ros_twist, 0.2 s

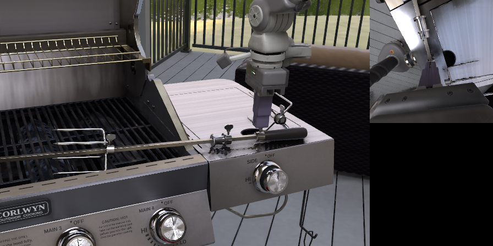R 643 85 49, 0 0 -100, 98 -18 0, 2. Camera -120 606 419, 84 -38 -38, -40 -92 2

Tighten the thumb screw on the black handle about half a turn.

twist: {linear: {x: 0.001, y: 0.000, z: 0.004}, angular: {x: -0.01, y: 0.00, z: -0.03}}
gripper: {position: 0.016}
